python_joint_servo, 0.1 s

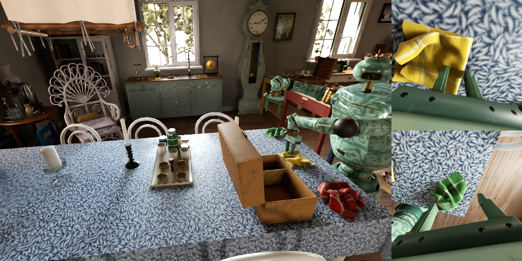R joints 118 61 -86 109 145 -127 63, 499 -307 192, 1 -1 -100, 52 -86 1, 90. L joints 109 4 -106 88 122 -94 120, 496 -23 25, -1 7 -100, 15 -99 -7, 34. Torso joints 182. Base. Camera 1157 922 683, -6 -90 -44, -100 9 -3
right.servo_j([2.061, 1.064, -1.498, 1.904, 2.534, -2.225, 1.107])
right.gripper.move(0.090)
left.servo_j([1.910, 0.067, -1.847, 1.530, 2.131, -1.643, 2.091])
left.gripper.move(0.034)
torso.move(0.182)
base.move(0.000, 0.000, 0.000)

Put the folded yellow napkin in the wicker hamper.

left.servo_j([1.900, 0.066, -1.851, 1.527, 2.118, -1.636, 2.090])
